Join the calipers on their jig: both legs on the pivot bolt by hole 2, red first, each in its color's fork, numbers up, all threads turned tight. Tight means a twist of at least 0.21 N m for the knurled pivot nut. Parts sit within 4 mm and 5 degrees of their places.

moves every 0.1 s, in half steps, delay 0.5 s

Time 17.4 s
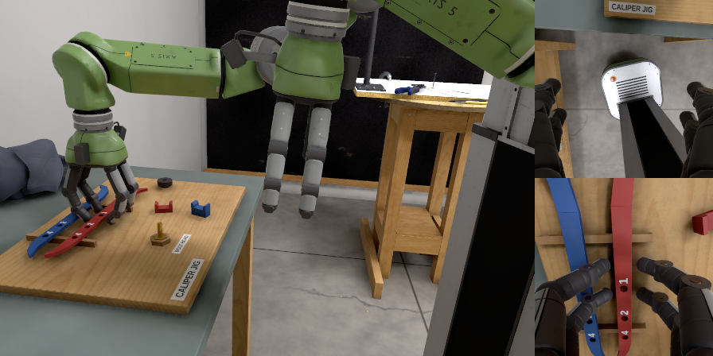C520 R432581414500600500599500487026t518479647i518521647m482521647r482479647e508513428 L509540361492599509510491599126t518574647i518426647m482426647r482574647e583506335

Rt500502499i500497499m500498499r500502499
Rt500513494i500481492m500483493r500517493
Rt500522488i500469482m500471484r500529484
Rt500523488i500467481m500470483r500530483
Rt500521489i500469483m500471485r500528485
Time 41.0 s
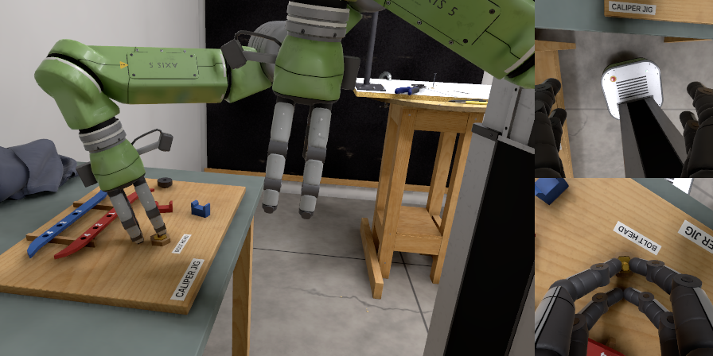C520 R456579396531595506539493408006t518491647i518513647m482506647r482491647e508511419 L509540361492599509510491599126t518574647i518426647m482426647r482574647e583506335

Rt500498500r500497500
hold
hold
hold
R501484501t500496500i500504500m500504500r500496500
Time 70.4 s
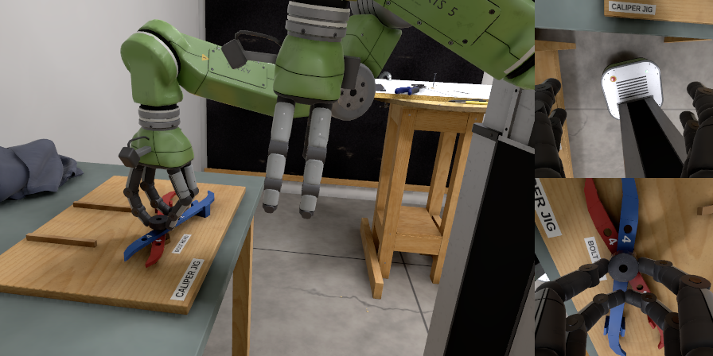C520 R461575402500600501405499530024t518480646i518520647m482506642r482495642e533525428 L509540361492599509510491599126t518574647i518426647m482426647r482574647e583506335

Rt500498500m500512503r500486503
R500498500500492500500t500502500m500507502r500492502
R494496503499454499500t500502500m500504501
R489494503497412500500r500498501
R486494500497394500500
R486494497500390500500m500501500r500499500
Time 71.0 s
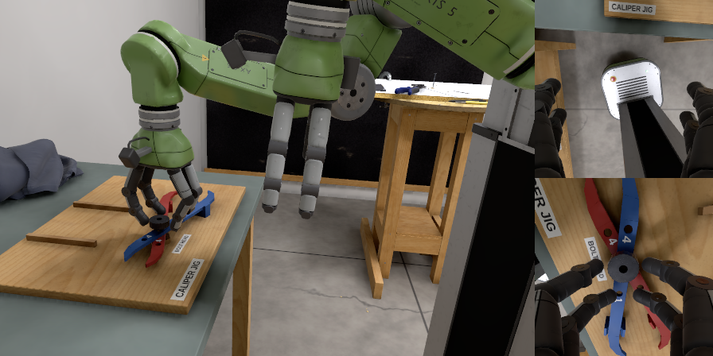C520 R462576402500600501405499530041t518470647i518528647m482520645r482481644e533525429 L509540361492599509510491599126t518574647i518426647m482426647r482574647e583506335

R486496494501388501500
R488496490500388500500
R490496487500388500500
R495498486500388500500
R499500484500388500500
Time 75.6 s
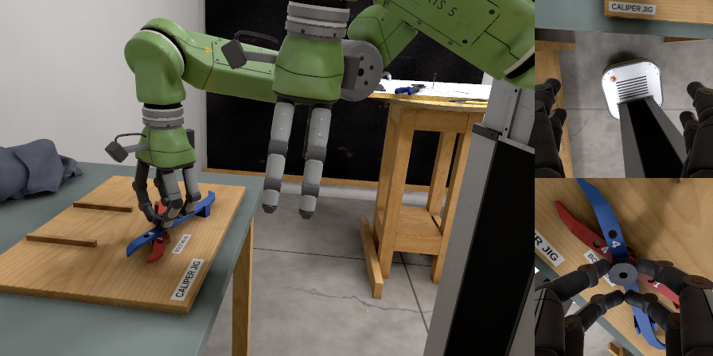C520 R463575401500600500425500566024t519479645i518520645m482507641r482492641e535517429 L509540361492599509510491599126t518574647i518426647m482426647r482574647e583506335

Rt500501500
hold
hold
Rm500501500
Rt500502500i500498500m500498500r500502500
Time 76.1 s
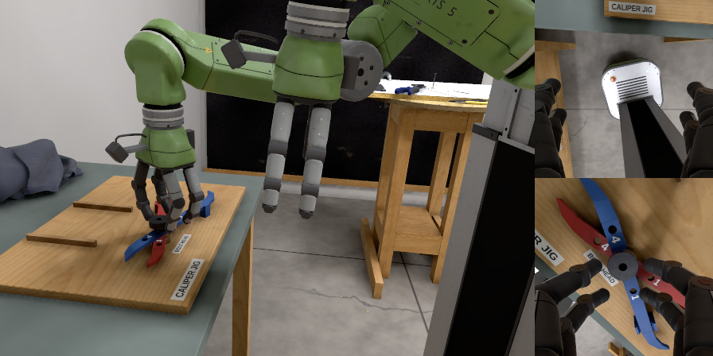C520 R463575401500600500425500566042t519471646i518529646m482526646r482474646e535517429 L509540361492599509510491599126t518574647i518426647m482426647r482574647e583506335

Rt500508500i500492500m500492500r500508500
Rt500512500i500489500m500489500r500511500
Rt500510500i500489500m500490500r500510500
Rt500508497i500487496m500488496r500512496
Rt500520490i500469485m500473486r500527486
Rt500531481i500455471m500462474r500538474
Rt500531483i500457474m500471481r500529481
Rt500535481i500453470m500471481r500529481
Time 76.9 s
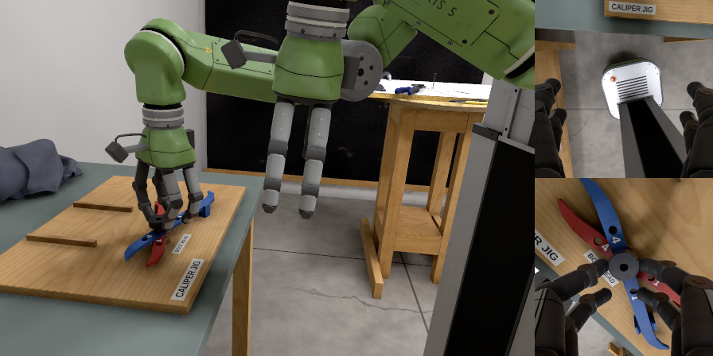C520 R463575401500600500425500566028t519479647i518523647m482520646r482480646e535517429 L509540361492599509510491599126t518574647i518426647m482426647r482574647e583506335

Ri500452469m500471480
Rt500529485i500458476m500476486r500524486
R503498500499508501500t500523490i500466484m500484492r500516492
R507500496499548501500t500517494i500474490m500492497r500508497
R512500489500594500500t500516494i500476490m500493497r500507497
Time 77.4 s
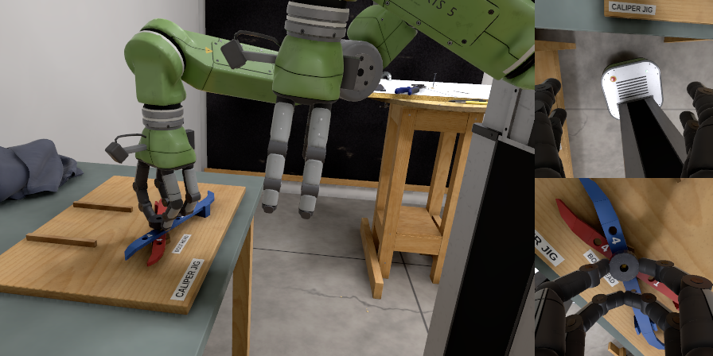C520 R463575401500600500425500566023t518481645i518521646m482505639r482495639e535517429 L509540361492599509510491599126t518574647i518426647m482426647r482574647e583506335

R509498483500616500500t500518494i500473489m500490496r500510496
R506500483500618500500t500522491i500469486m500486492r500514492
R502500482500618500500t500525489i500465483m500482490r500518490
R498500483500618500500t500527487i500463480m500479487r500521487
R493498484500620500500t500529486i500460478m500477486r500523486
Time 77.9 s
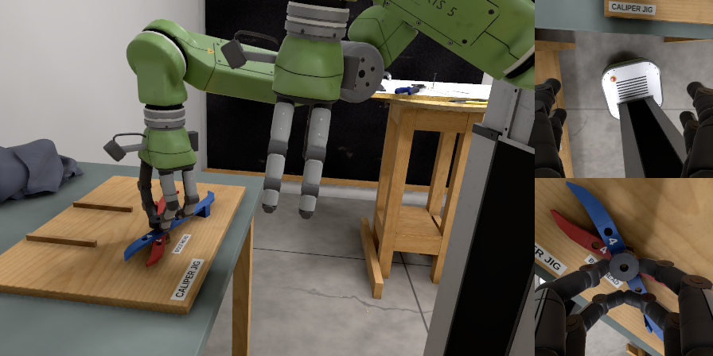C520 R464575400499600500436500577024t518481646i518521646m482505641r482495641e535518429 L509540361492599509510491599126t518574647i518426647m482426647r482574647e583506335

R490498487500620500500t501530485i500458476m500475484r500525484
R488498490499620501500t501529485i500459477m500477485r500524485
R486498494499620501500t501528486i500460478m500478486r500522486
R484498498500618500500t500527487i500461479m500479487r500521487
R484500501500620500500
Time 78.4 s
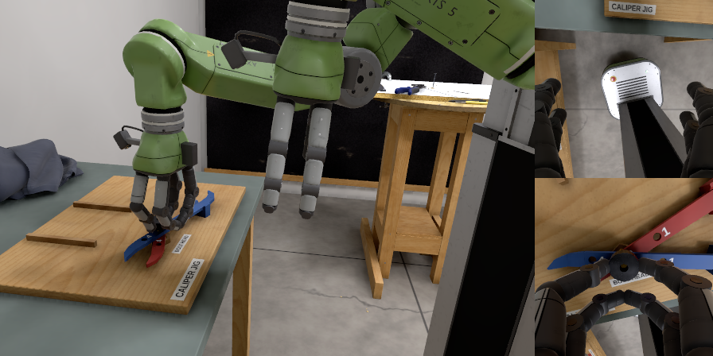C520 R464575396500600500539500592024t518481646i518521646m482505641r482495641e534520427 L509540361492599509510491599126t518574647i518426647m482426647r482574647e583506335

R484500504500620500500i500462480
R486498508500618500500
R488498511500618500500t500526487m500480488r500520488
R491498514500620500500
R494498517500620500500
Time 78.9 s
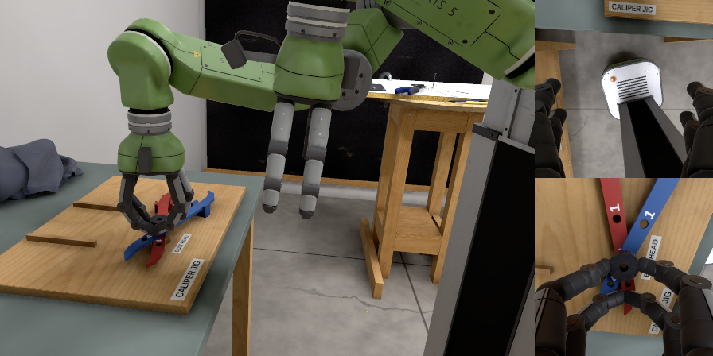C520 R460575393500600500600500494024t518481646i518521646m482505641r482495641e530521425 L509540361492599509510491599126t518574647i518426647m482426647r482574647e583506335

R498498518500620500500
R501498518500618500500
R505498517500618500500
R509498516500620500500
R514498515500620500500
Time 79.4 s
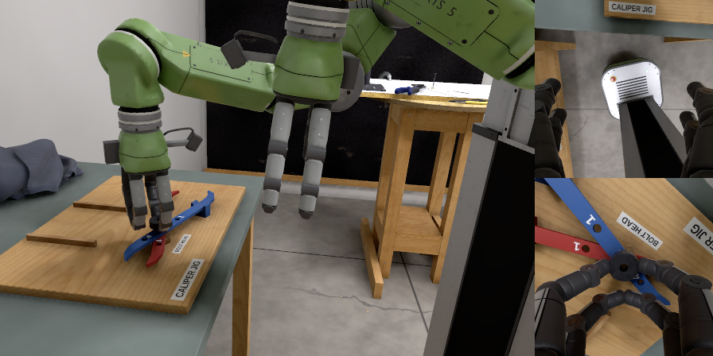C520 R456575396500600500538500407024t518481646i518520646m482505641r482495641e527521425 L509540361492599509510491599126t518574647i518426647m482426647r482574647e583506335

R517498512500620500500
R517500509500620500500
R518500505500620500500
R518498502500612500500
R511498500500570500500
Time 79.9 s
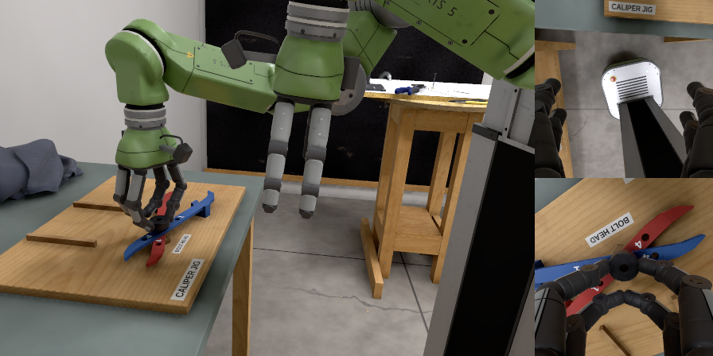C520 R457575400500600499433499425024t518481646i518521646m482505641r482495641e528523427 L509540361492599509510491599126t518574647i518426647m482426647r482574647e583506335

hold
Rt501524489i499465483m500482490r500518490
R501498501500500500500t501526488i499463481m500481489r500519489
Rt501521491i499470486m500484491r500516491
Rt500507498i500489497m500494498r500506498
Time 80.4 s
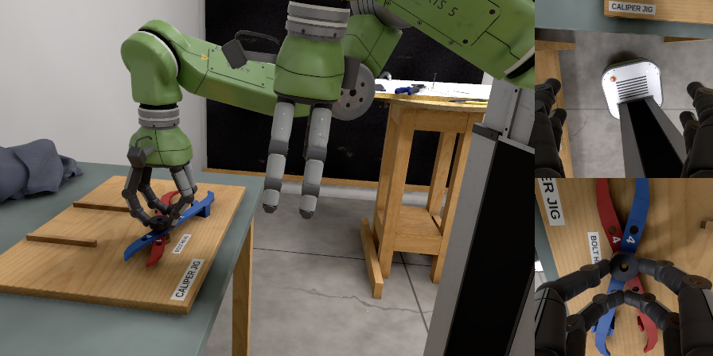C520 R461575402499600500402499520024t518481646i518521646m482505641r482495641e533525429 L509540361492599509510491599126t518574647i518426647m482426647r482574647e583506335

Rt499499500i500500501m500501500r500499500
Rt499499500i500501500
Rt500499499i500502499m500501499r500499499
Rt500499499i500502499m500502499r500498499
Rt500495499i500505499m500508501r500492501
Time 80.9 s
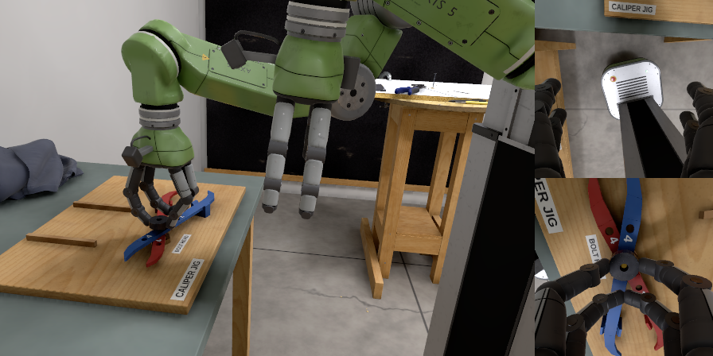C520 R461575402499600500403500525024t519481646i518521646m482505641r482495641e533525429 L509540361492599509510491599126t518574647i518426647m482426647r482574647e583506335

Rt500492500i500507500m500516503r500485503
Rt500494500i500504500m500516504r500484504
Rt501498501i500501501m500513504r500487504
R500500500500492500500t501501501
R494498500501454499500m500504501r500496501
R487496501501412499500t500501500
R484496498500392500500m500502500r500498500
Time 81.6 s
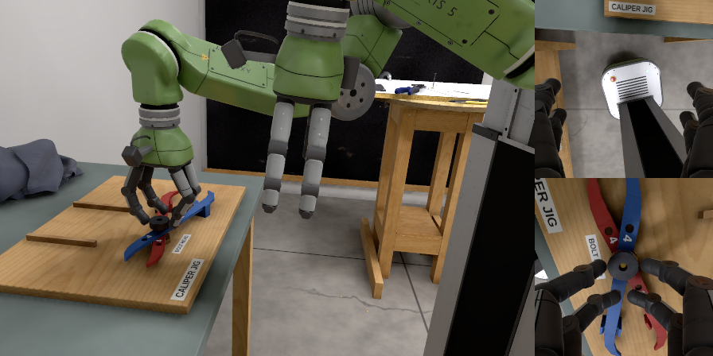C520 R461575402499600500403499525037t518473646i518527646m482514643r482486643e533525429 L509540361492599509510491599126t518574647i518426647m482426647r482574647e583506335

R486496494500388500500
R487496493500390500500
R489494488499388501500
R493496487499388501500
R496498484500388500500
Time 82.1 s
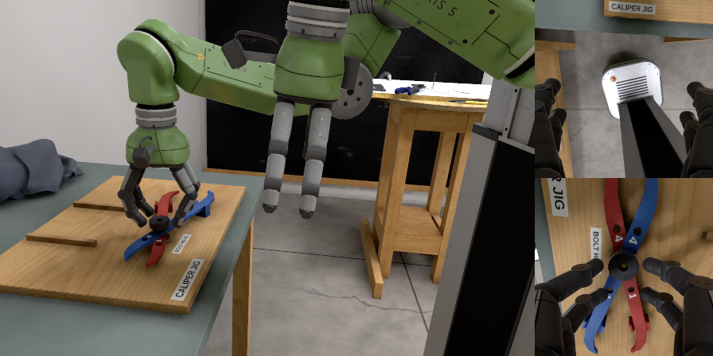C520 R460575402500600500400500491040t519472647i518528647m482527646r482473646e531525428 L509540361492599509510491599126t518574647i518426647m482426647r482574647e583506335

R499500484500388500500
R502498484500390500500
R507498485500390500500
R509498486499388501500
R510498488499388501500
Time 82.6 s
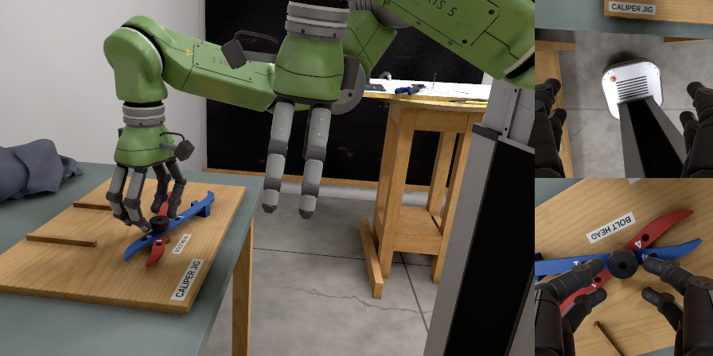C520 R456574399500600500458500409039t519472647i518528647m482528646r482472646e528522427 L509540361492599509510491599126t518574647i518426647m482426647r482574647e583506335

R514500489500390500500
R517498492500388500500
R518498496500388500500
R518500499500390500500
R518500502499388501500
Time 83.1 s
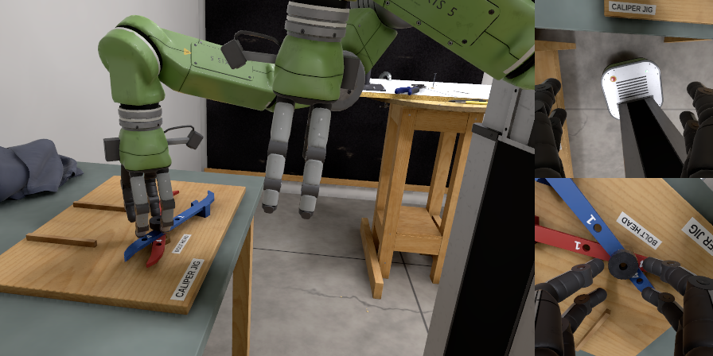C520 R457574395500600500557500418039t519472647i518528647m482528646r482472646e527521425 L509540361492599509510491599126t518574647i518426647m482426647r482574647e583506335

R517498506499388501500
R515498510500388500500
R512500513500390500500
R512500516500390500500
R508498517500388500500
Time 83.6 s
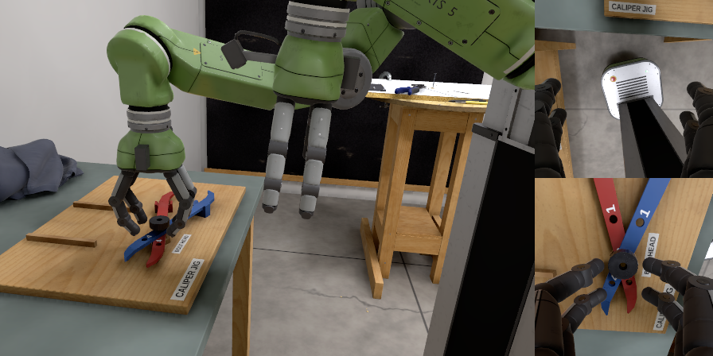C520 R461574393500600500600500509039t519472647i518528647m482528646r482472646e530520425 L509540361492599509510491599126t518574647i518426647m482426647r482574647e583506335

R505498517500388500500
R502502517500388500500
R498502516499388501500e503498506
R494502514499390501500e498500504
R491502514500398500500
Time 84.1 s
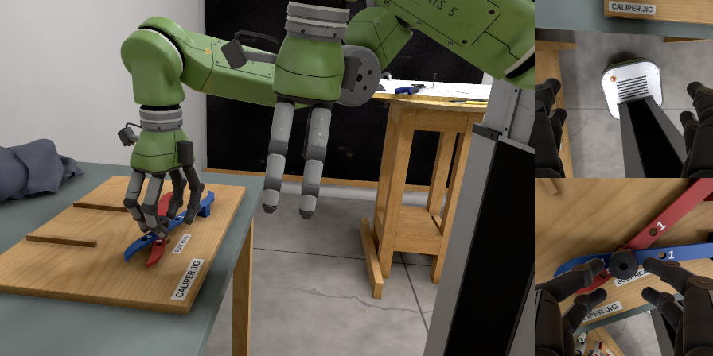C520 R464574396500600500542500591039t519472647i518528647m482528646r482472646e534519428 L509540361492599509510491599126t518574647i518426647m482426647r482574647e583506335

R495500510500436500500
R500500503500476500500
hold
R503498500
Rt500503500i500497500m500498500r500502500
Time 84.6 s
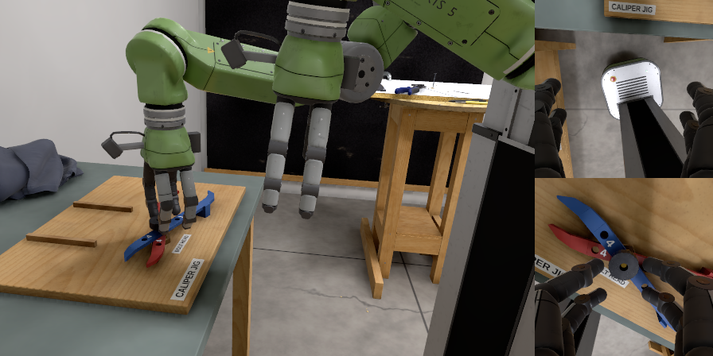C520 R464575400500600500442500582039t519472647i518528647m482528646r482472646e535518429 L509540361492599509510491599126t518574647i518426647m482426647r482574647e583506335

Rt500508500i500491500m500492500r500508500
Rt500512500i500488500m500489500r500511500
Rt500502500i500498500m500498500r500502500
Rt500510496i500485494m500486495r500514495
Rt500523489i500466482m500470485r500530485
Rt500534481i500453469m500457472r500543472
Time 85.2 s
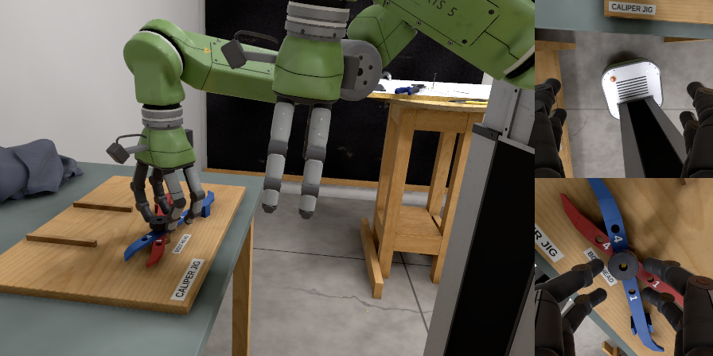C520 R463575401500600500422500562038t519473647i518527647m482528646r482472646e535517429 L509540361492599509510491599126t518574647i518426647m482426647r482574647e583506335

Rt500533481m500468478r500532478
Rt500536480i500452468m500471480r500529480
Rm500471481r500529481
Rt500535481
hold
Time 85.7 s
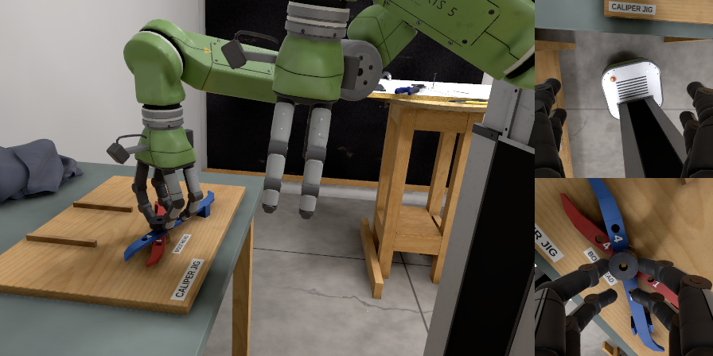C520 R463575401501600500422501562025t519480646i518520646m482510642r482490642e535517429 L509540361492599509510491599126t518574647i518426647m482426647r482574647e583506335

Rt500534482i500453470r500528481
Rt500533482m500472481
Ri500454471m500473482r500527482
hold
R501496501t500532483i500454472
hold
Ri500455472m500474483r500526483
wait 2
R506498495500550500500
R510498488500600500500t500531484i500455473
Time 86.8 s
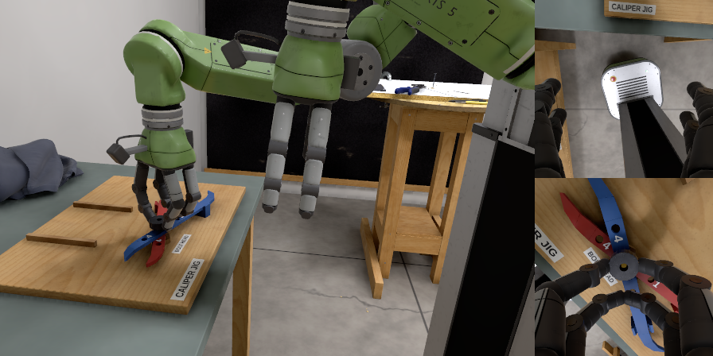C520 R463575401501600500422501562023t519481645i518520646m482505640r482495640e535517429 L509540361492599509510491599126t518574647i518426647m482426647r482574647e583506335

R509498486501618501500m500475484r500525484
R506498483501618501500
R503498483500618500500
R499498484499620501500
R495498486500620500500
R490498487500620500500
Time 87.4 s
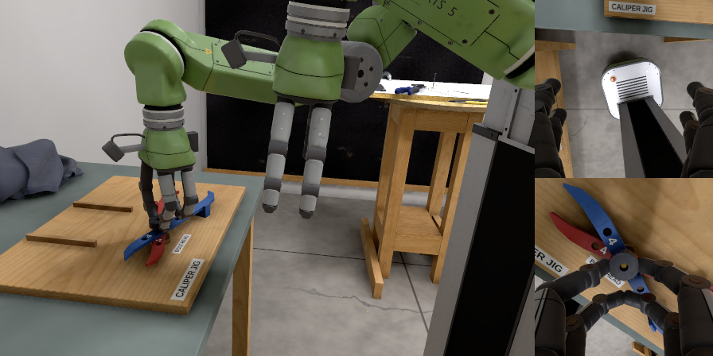C520 R464575400501600500449501586023t519481645i518520646m482505640r482495640e535518429 L509540361492599509510491599126t518574647i518426647m482426647r482574647e583506335

R488498490500620500500
R487498493500620500500
R486498497501620501500
R484498501501618501500
R484498504500618500500
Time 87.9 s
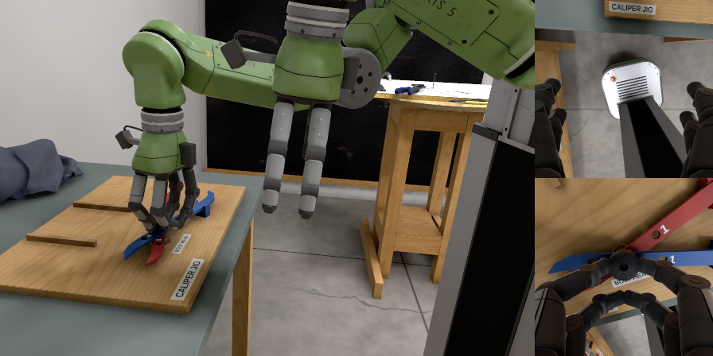C520 R464575395500600500554500584023t519481645i518520646m482505640r482495640e534520427 L509540361492599509510491599126t518574647i518426647m482426647r482574647e583506335

R486498508500620500500
R488498511500620500500
R490498512500620500500
R493498515500620500500
R497498517501620501500
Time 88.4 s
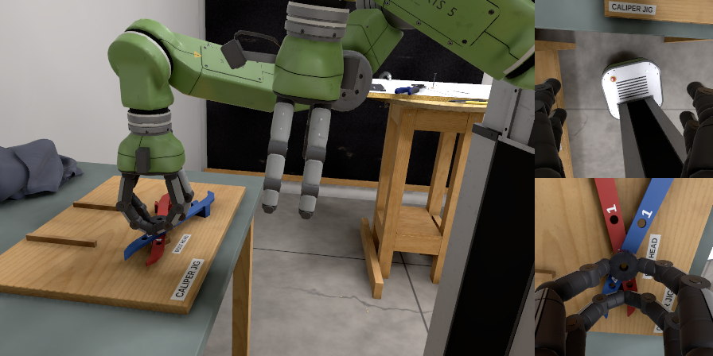C520 R460575393500600500599500488023t519481645i518520646m482505640r482495640e530521425 L509540361492599509510491599126t518574647i518426647m482426647r482574647e583506335

R501498518501618501500
R505500520500620500500
R508500517500620500500
R512498516500618500500
R515498513500618500500
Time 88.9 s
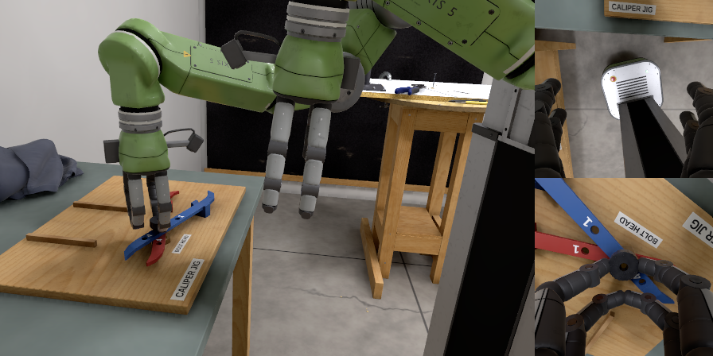C520 R456575396500600500532500405023t519481645i518520646m482505640r482495640e527522426 L509540361492599509510491599126t518574647i518426647m482426647r482574647e583506335

R517500509500620500500
R518500505500620500500
R518498502500612500500
R511498500500570500500
hold
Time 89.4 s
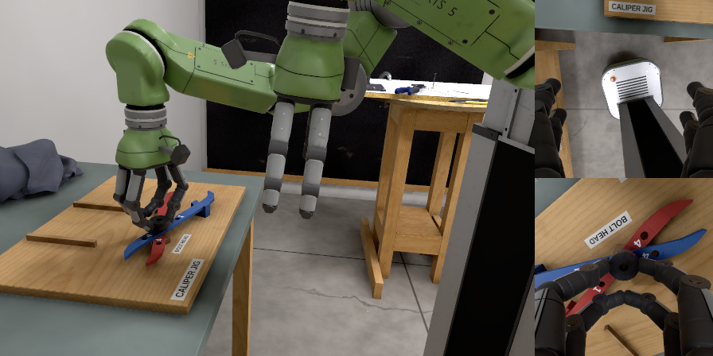C520 R457575401500600500429500429023t519481645i518520646m482505640r482495640e529523427 L509540361492599509510491599126t518574647i518426647m482426647r482574647e583506335

hold
R501498501500500500500
Rt500524490i500465482m500481489r500519489
Rt500508497i500487496m500493497r500507497
Rt500499500i500500501m500500501r500500501
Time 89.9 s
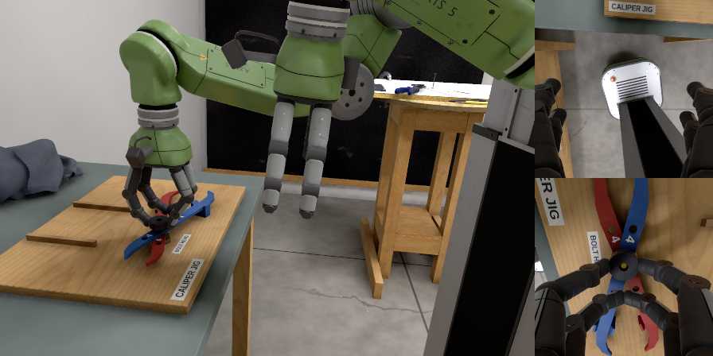C520 R461575402500600500402500518023t519481645i518520646m482505640r482495640e533525429 L509540361492599509510491599126t518574647i518426647m482426647r482574647e583506335

Rt500499500i500501500m500501500r500499500
Rt500499499i500501499m500501499r500499499
Rt500499499i500502499m500502499r500498499
Rt500495500i500505500m500508501r500492501
Rt500492501i500506500m500515504r500485504
Rt500494501i500504500m500516504r500484504
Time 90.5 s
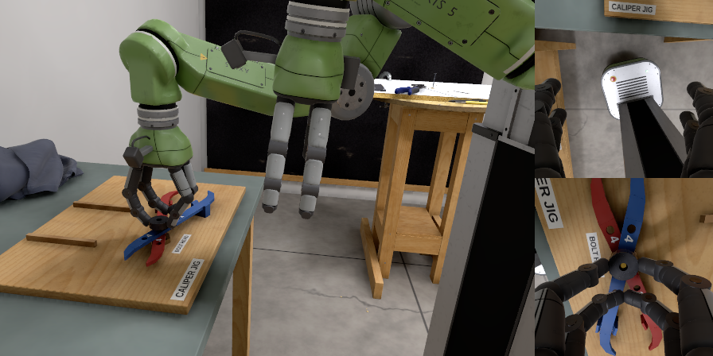C520 R461575402500600500402500520027t519479646i518521647m482506642r482494642e532525429 L509540361492599509510491599126t518574647i518426647m482426647r482574647e583506335

Rt500498501m500513504r500487504
R500500500500492500500m500508502r500492502
R494500500500454500500
R487498498500412500500
R486496497500392500500m500502500
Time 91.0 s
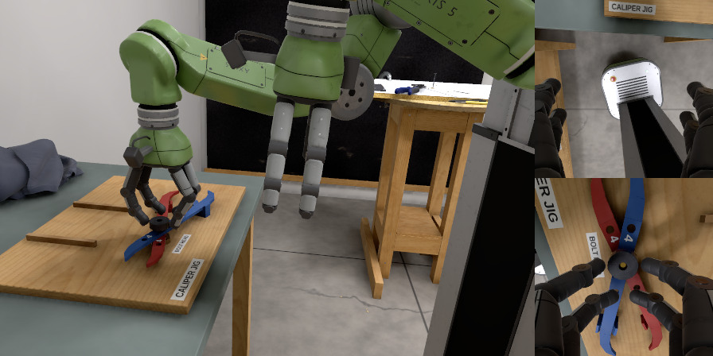C520 R461575402500600500402500520039t519472646i518527646m482517644r482483643e532525429 L509540361492599509510491599126t518574647i518426647m482426647r482574647e583506335

R486494494500390500500r500499500
R487494493500390500500
R489494488500388500500
R493498487500388500500
R496498484500390500500
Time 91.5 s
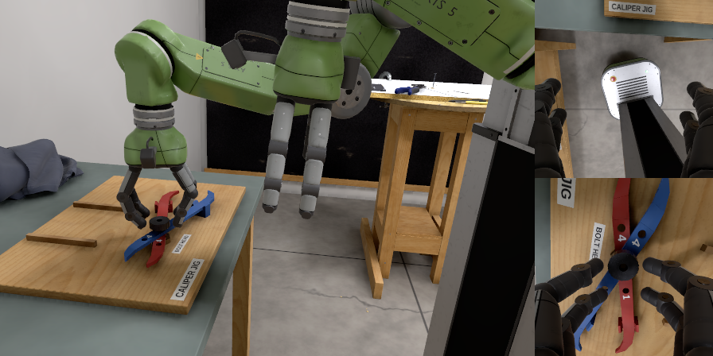C520 R459575402500600500403500476040t519472647i518528646m482527646r482473646e531525428 L509540361492599509510491599126t518574647i518426647m482426647r482574647e583506335

R500498483499388499500
R503498483499388499500
R507500485499390501500
R509500486499390501500
R512498489500390500500
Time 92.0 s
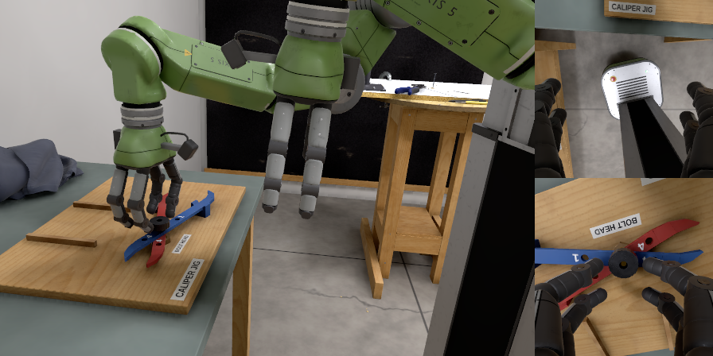C520 R456575399500600500472500404040t519472647i518528646m482528646r482472646e528522426 L509540361492599509510491599126t518574647i518426647m482426647r482574647e583506335

R516498491500388500500
R517498492500388500500
R518500496500390500500
R518500502499390501500
R518498505499390501500
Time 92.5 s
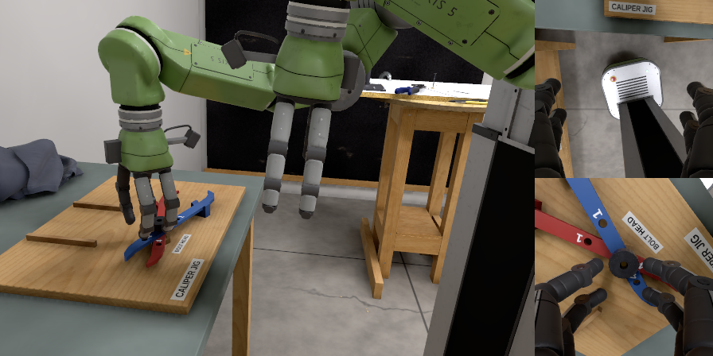C520 R457574395500600500561500421040t519472647i518528646m482528646r482472646e527521425 L509540361492599509510491599126t518574647i518426647m482426647r482574647e583506335

R517498506500388500500
R517500509500388500500
R512500513500390500500
R509500516500388500500
R507498516500388500500
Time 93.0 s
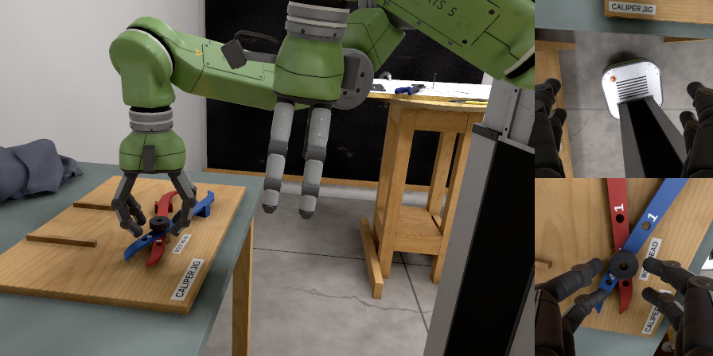C520 R461575393500600500597500523040t519472647i518528646m482528646r482472646e531520426 L509540361492599510510491599126t518574647i518426647m482426647r482574647e583506335

R505498517500388500500
R501500518500390500500
R497502517500390500500
R494502514499390501500
R494502514500396500500
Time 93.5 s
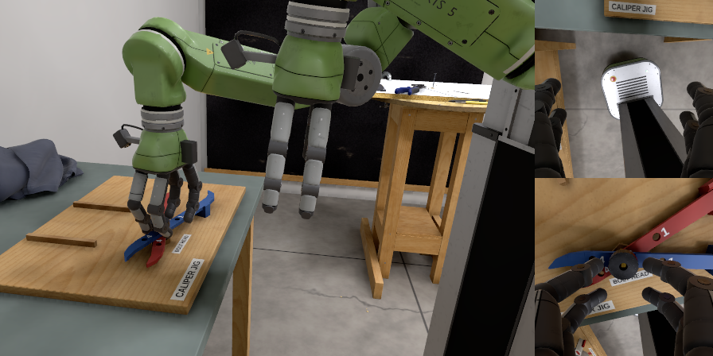C520 R464575396500600500539500592040t519472647i518528646m482528646r482472646e534519428 L509540361492599509510491599126t518574647i518426647m482426647r482574647e583506335

R495500510500434500500
hold
hold
hold
hold
